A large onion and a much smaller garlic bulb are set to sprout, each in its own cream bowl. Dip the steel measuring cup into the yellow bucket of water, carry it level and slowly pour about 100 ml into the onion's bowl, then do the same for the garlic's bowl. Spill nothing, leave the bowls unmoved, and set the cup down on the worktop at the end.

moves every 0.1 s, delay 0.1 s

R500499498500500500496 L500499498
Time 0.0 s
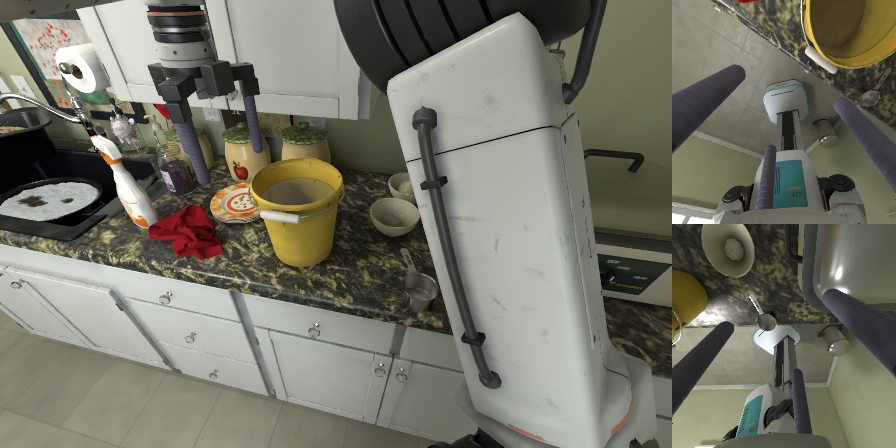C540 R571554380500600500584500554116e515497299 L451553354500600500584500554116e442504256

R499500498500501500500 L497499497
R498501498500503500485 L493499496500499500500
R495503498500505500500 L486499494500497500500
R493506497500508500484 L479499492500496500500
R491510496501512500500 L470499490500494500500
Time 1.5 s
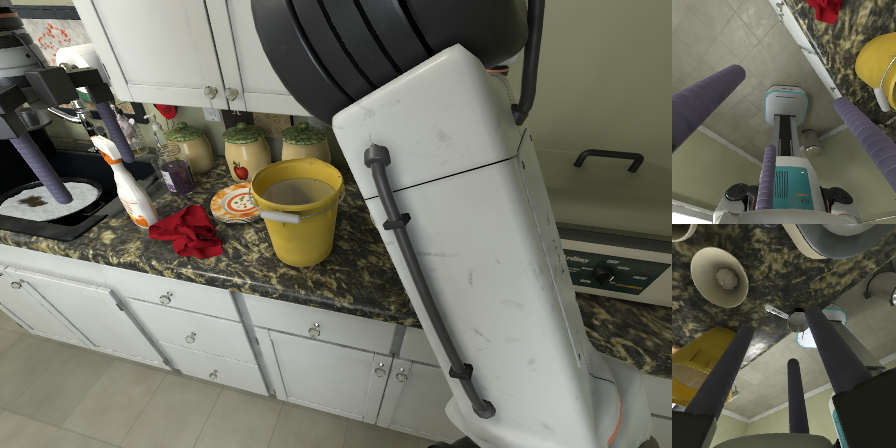C540 R557572377500600500599500484071e506499294 L403553340500600500562500578116e423498244

R487515497500518500500e506494492 L456500487500491500500
R487515496501518500500e506495493 L456499487500492501500
R488515496501518500500e501498495 L457499486500492501500
R488516496500518500500e499499498 L459499486500492500500
R488520496500517501500e500500500 L459499487500492500500
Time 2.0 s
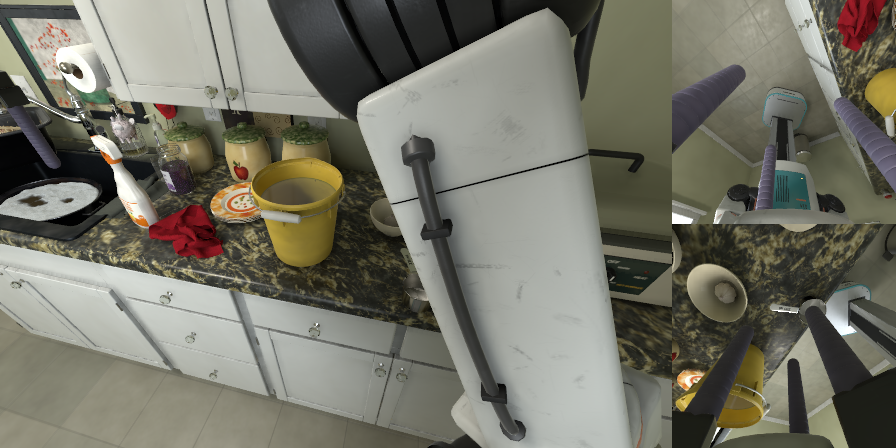C540 R550581376501600500587500451071e508496289 L379553334500600500549500587116e414501241

R488526497500515501500e502500502 L463499489500493501500
R489532497500514500500e497504506 L470500491500494501500
R491537497500512500500e499503509 L480499493500496501500
R492542497501509500500e501503512 L488499495500497500500
R493540497501507500500 L495499497
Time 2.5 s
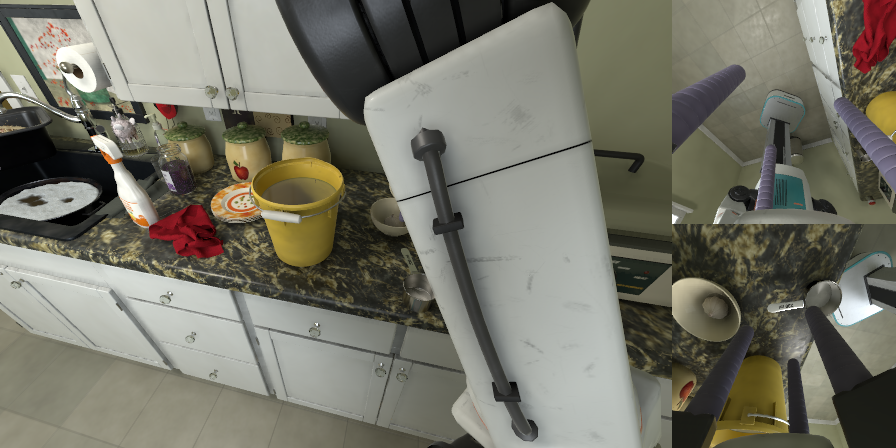C540 R544599374500600500571500430071e509497290 L363553329500600500539500592116e407504241

R495534497500505500500
R496524498500504500500
R498514499
R500507499501501500500
hold
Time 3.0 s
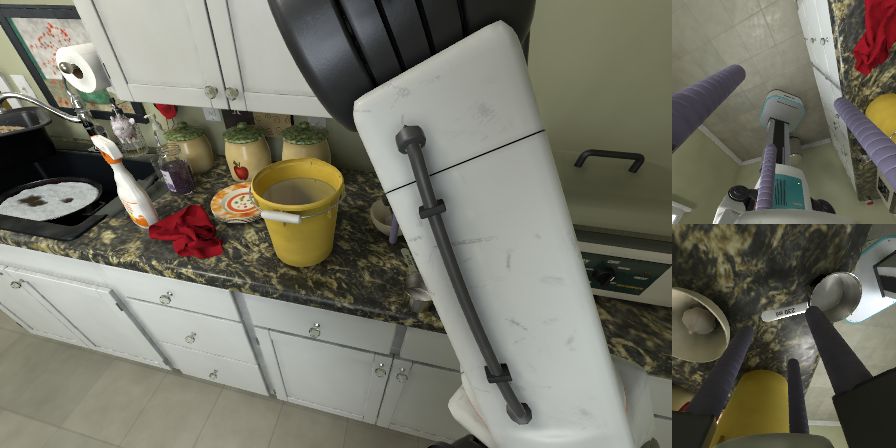C540 R542614374500600500566499425071e507500296 L362553329500600500538500592116e406505241

R500499499
hold
hold
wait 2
R501498498 L501499497
hold
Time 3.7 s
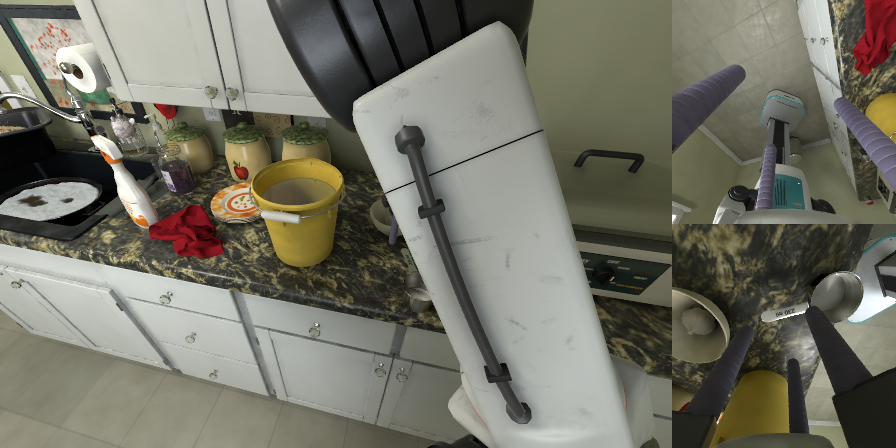C540 R542614374500600500566500425071e507500296 L362553329500600500538500592116e406505241

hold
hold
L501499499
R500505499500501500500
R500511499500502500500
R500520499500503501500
